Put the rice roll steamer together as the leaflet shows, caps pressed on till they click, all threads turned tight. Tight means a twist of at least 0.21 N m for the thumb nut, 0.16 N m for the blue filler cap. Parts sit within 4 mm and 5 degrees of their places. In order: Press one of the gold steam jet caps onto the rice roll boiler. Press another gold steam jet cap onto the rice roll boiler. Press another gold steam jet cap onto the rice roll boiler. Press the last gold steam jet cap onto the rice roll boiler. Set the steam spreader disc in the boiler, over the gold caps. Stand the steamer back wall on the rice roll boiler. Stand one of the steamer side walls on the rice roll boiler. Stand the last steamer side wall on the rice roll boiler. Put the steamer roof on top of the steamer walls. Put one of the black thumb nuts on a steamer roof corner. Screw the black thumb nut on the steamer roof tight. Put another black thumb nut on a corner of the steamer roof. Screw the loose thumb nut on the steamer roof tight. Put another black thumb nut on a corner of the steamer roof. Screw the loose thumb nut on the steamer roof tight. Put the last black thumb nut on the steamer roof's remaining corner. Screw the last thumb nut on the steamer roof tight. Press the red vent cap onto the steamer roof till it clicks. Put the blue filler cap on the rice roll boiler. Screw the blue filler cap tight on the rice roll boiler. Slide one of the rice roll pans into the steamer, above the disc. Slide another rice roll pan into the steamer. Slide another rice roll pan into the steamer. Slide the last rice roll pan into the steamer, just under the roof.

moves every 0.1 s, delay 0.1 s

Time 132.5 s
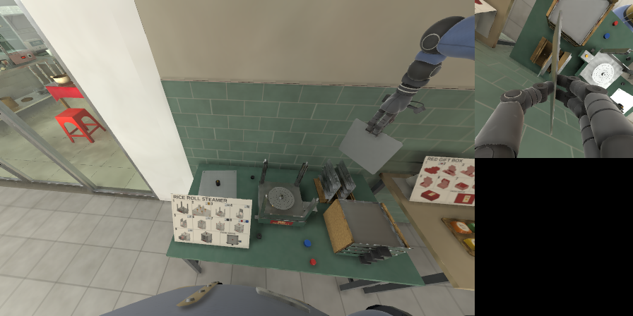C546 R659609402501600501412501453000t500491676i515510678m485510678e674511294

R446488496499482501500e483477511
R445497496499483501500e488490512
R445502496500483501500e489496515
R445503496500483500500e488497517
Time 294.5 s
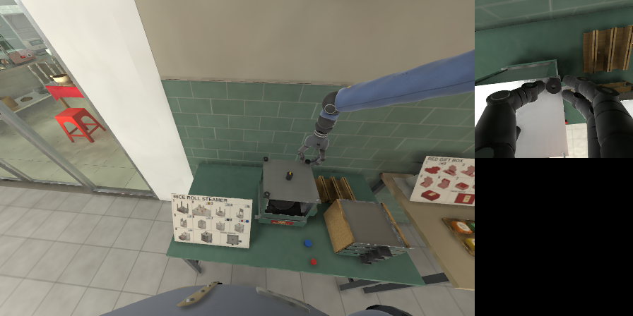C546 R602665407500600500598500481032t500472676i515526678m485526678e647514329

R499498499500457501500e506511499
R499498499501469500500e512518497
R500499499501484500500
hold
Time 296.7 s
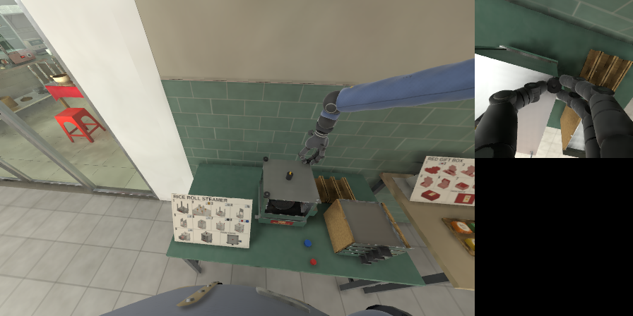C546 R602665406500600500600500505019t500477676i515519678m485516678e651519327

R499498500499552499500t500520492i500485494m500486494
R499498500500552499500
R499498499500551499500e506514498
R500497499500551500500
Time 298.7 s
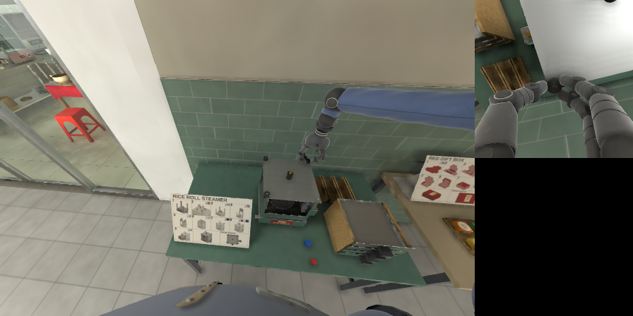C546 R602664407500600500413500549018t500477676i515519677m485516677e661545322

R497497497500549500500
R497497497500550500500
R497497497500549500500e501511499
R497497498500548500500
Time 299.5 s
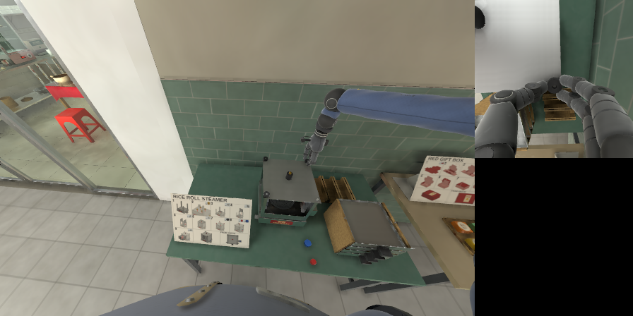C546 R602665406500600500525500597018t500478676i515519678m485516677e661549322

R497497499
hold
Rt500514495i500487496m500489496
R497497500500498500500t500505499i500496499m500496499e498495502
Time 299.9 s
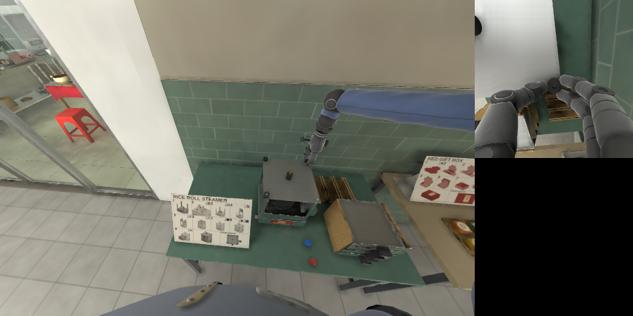C546 R602665406500600500528500596018t500478676i515520677m485516677e661546322

R497497500500497500500t500499500i500501500m500501500e497493503
R497497500500496500500t500498500i500502500m500502500e497493503
R497498500500493500500t500497500i500503500m500503500e496491503
R498499499500479500500t500497500i500504500m500504500
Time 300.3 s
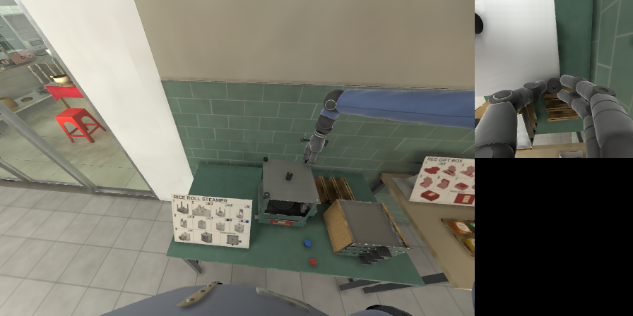C546 R602665407500600500524500597023t500475677i515521678m485518678e660543323

R499498499500464500500t500497500e497491502
R499497499500454500500t500499500m500505500
R499498499500450500500i500502500m500505500
R499499498500451500500
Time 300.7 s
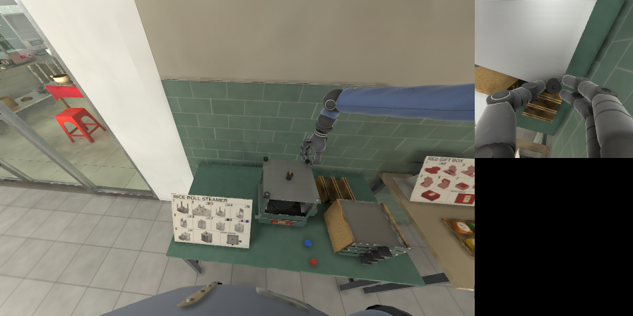C546 R602665407500600500471500596029t500472677i515525678m485523678e659538324

R499499498500454500500
R499498499500454500500
R499498499500452500500m500501500
R499498499500449501500e495489503
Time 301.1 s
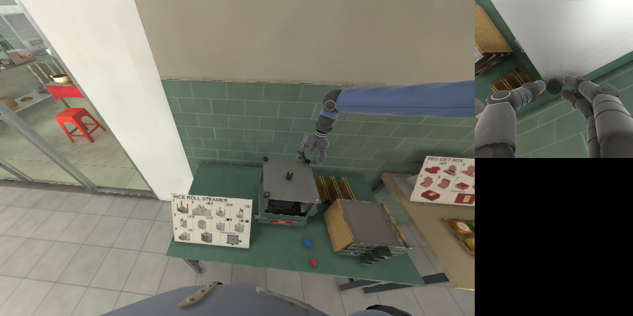C546 R602665407500600500416501555031t500472677i515526678m485526678e658535325

R498498499500449501500
R498498499501449500500
R498498499501449500500e493488504
R499499499500449500500
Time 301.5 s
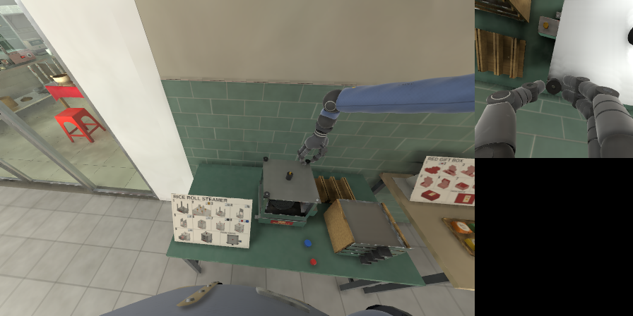C546 R602665407500600500401500484032t500472677i515526678m485526678e656530325

R499497499500449500500
R499498498500450500500e493489504
R499498499501449500500
R499499499501449500500e491487505
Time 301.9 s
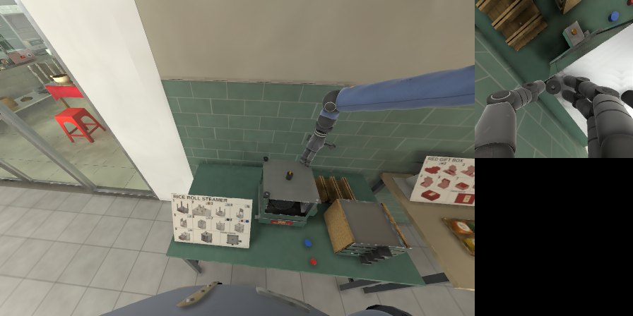C546 R602665407500600500439500421032t500472677i515526678m485526678e653524327

R499499499500449500500
R499497499500449500500e489485505
R499498499500449500500
R499498499501449501500
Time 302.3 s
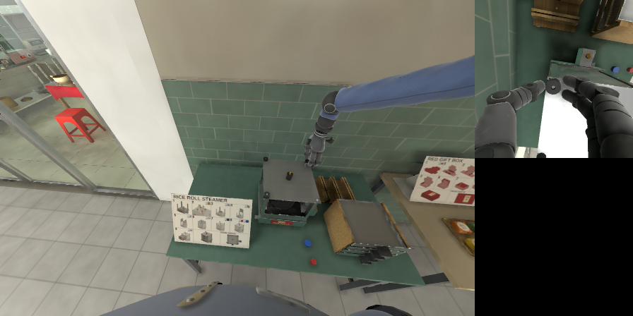C546 R602665407500600500509500400032t500472677i515526678m485526678e649517329

R498498498500449501500e488488506
R499498498500449500500
R499498499501450500500e485485507
R499498499501451500500e490492505
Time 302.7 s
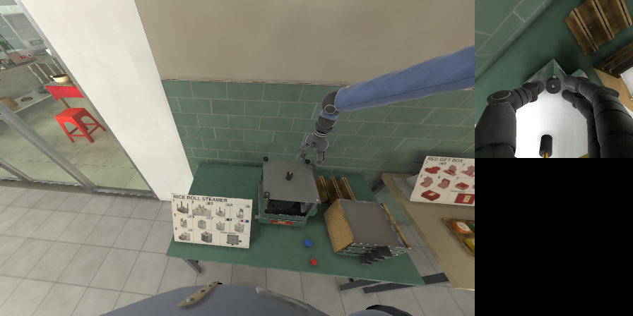C546 R602665407500600500575500434032t500472677i515526678m485526678e644511330

R499498499500451500500e495498503
R499499499500451500500e499503502
R499498499500454501500e503508501
R499498499500458501500e511516498
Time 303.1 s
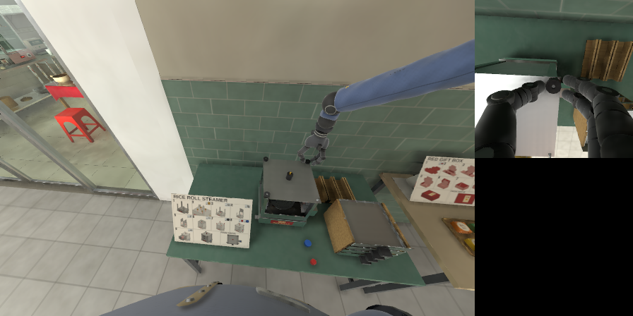C546 R602665407500600500600500499032t500472677i515526678m485526678e642508331

R499499499500467500500e513520497
R499499499500482500500
hold
hold
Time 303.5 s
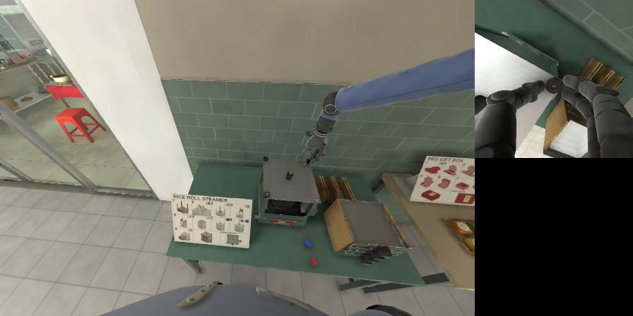C546 R602665407500600500593500536032t500472677i515526678m485526678e645512330

hold
hold
Rt500503500i500498500m500497500
Rt500505500i500495500m500495500
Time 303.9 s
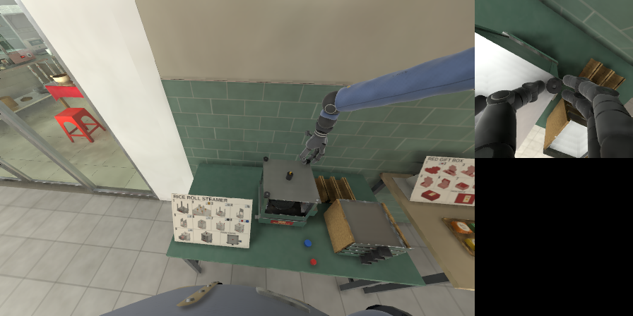C546 R602665407500600499593500536032t500472677i515526678m485526678e646512330

Rt500505500m500495500
Rt500499500i500495500m500495500
R499498499t500499500i500495500m500495500
Ri500495500m500495500
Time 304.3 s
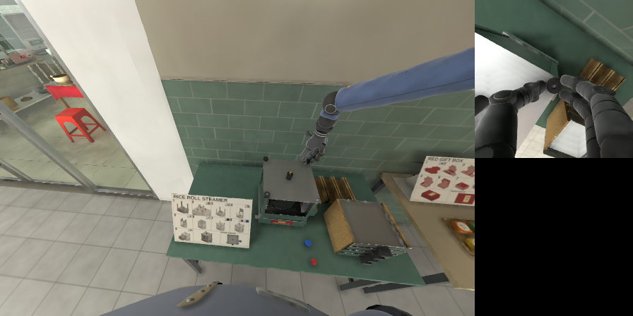C546 R602665407500600499593500536024t500474677i515521678m485521678e646512330

Ri500495500m500495500
Ri500501500m500495500
Rt500508497i500496498m500496498
Rt500516495i500490496m500491496
R498499499501501500500t500519493i500486495m500488495
R498498499501515500500t500515495i500488496m500489496e510517498
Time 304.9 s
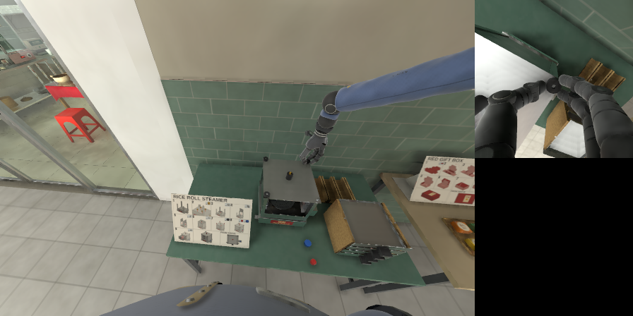C546 R602665407500600499593500536020t500475676i515518678m485517678e645512330

R499498499500533500500i500488496
R499498499500545500500t500516494i500486495m500487495
R499498500500550499500t500519492i500484494m500486494
R499498499500551500500t500521491m500485493
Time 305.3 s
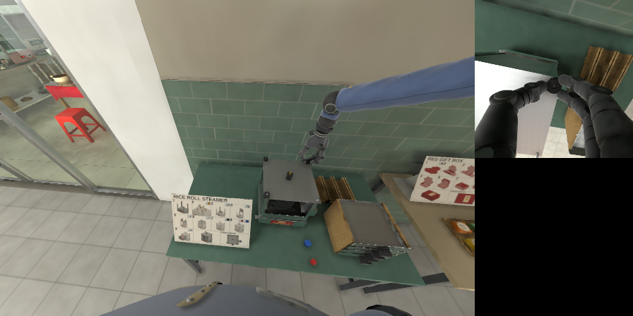C546 R602665407500600500600500497018t500476676i515517678m485516678e650518328

R499498500500552500500i500484494m500485494e508518498
R500498499500552500500
R499497499500551500500t500520492
R500498499499552500500e505516499
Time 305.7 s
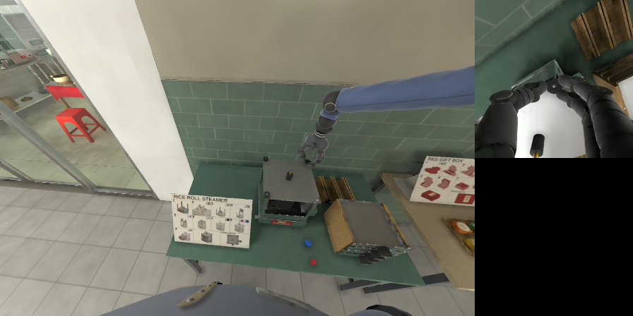C546 R602665407500600500571500430018t500476676i515517678m485516678e654525326

R500498499499552500500
R499497499500552499500
R500497499500551499500e504514499
R500498499500551500500
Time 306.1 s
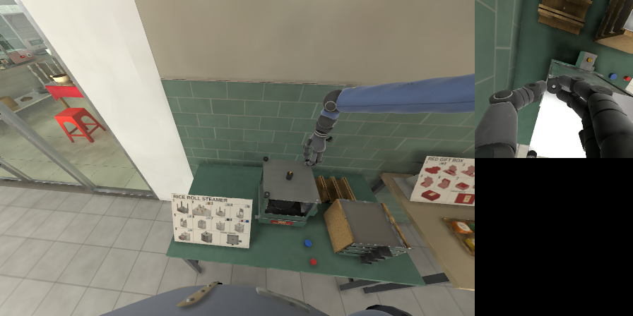C546 R602665407500600500503500400018t500476676i515517678m485516678e657531325

R500497498500551500500
R500497498500552500500e502513500
R500497498499551500500
R499497498499550499500
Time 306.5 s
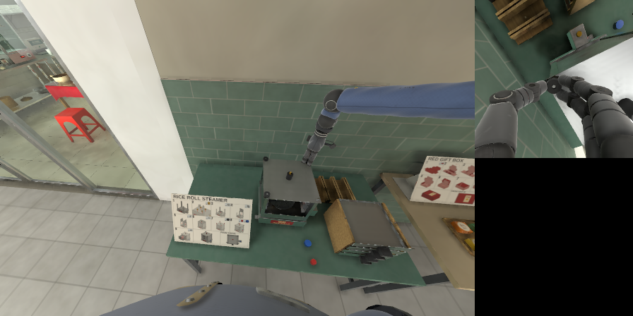C546 R602665407500600500434500425018t500476676i515517678m485516678e659536324

R499497498500549499500
R499497498500549500500e503513499
R499497498500550500500
R499497498500550500500e501510500
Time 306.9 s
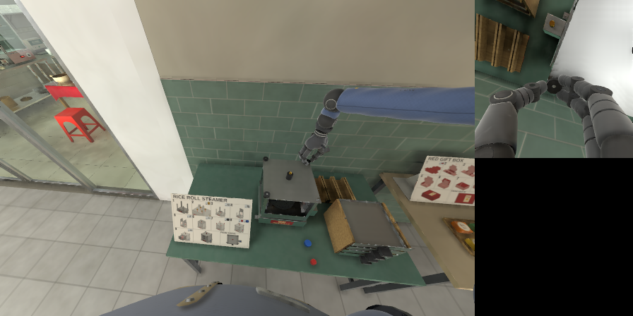C546 R602665407500600500401500487018t500477676i515517678m485516678e660541323

R498497498500549500500
R498497498499549500500
R498497498499549500500e501511500
R498497498500549500500
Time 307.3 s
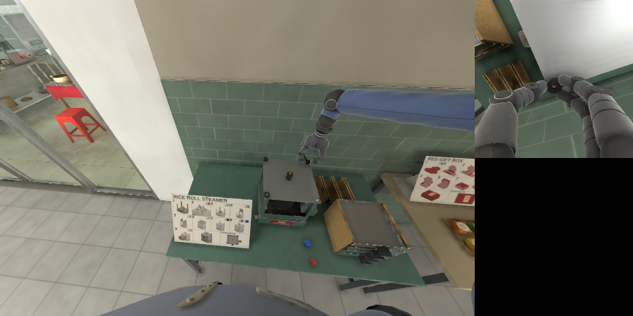C546 R602665407500600500417500556018t500477676i515517678m485516678e661546322

R498497498500549499500
R498497499500549499500e500509501
R498497499499548500500
R498497499500544500500e498494502
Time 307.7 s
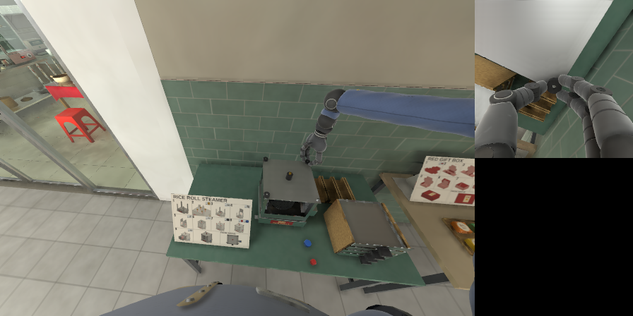C546 R602665407500600500475500597018t500477676i515517678m485516678e662550322

R498497499500537500500e494478505
R498496499500522500500
R498496499500508500500
Ri500483493
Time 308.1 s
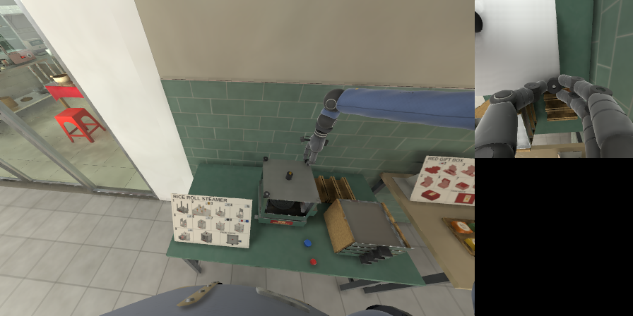C546 R602665407500600500526500597017t500477676i515517678m485516678e661544323

R498497499500500500500
hold
Rt500515495i500487495m500489496
R498497499500499500500t500505499i500496499m500496499
R498497499500498500500t500499500i500501500m500501500
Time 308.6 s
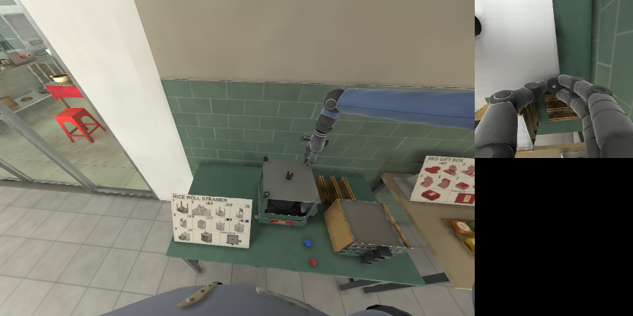C546 R602665407500600500528500596018t500477676i515517678m485516678e661544323

R498497499500497500500t500498500i500502500m500502500
R498497499500494500500t500497499i500503499m500503499
R498498499500480500500t500496499i500504499m500504499e498495502
R499498498500464500500t500496500i500507500m500509500
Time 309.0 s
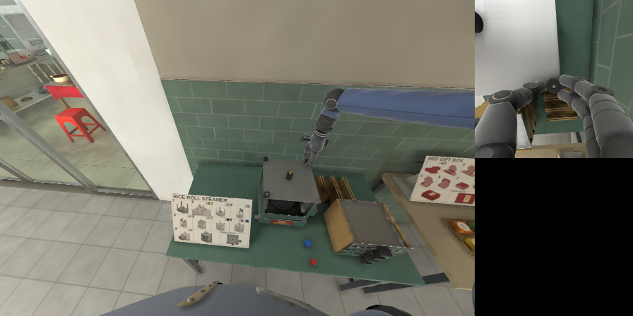C546 R602664407500600500523500597023t500474677i515520678m485519678e661544323

R499499498500454500500t500498500
R499499499500450500500t500501500m500505500e496491503
R499498499500449500500m500501500
R499498499500449500500
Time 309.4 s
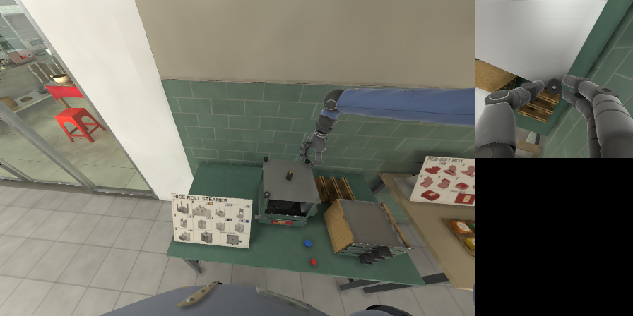C546 R602665407500600500463500593034t500471676i515526678m485527678e660540324

R499498499500449500500e496490503
R499498499501448500500
R499498498501449500500e495488503
R499499498500449500500
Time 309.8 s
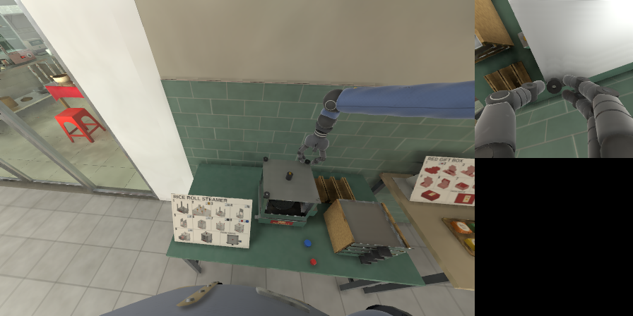C546 R602665407500600500409500542033t500472676i515526678m485527678e658535324

R499498499500449500500
R499498499500449500500e493490505
R499498499500449500500
R498498499500449500500e492488505
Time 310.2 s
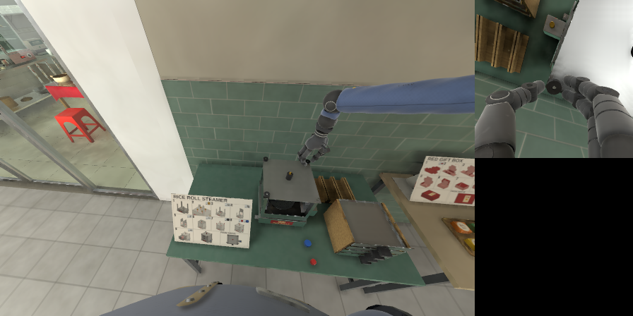C546 R602665407500600500405500469032t500472676i515526678m485527678e656530325

R499498499501449500500e492487504
R499498499501448500500
R499498499500449500500e492487504
R499499498500449500500
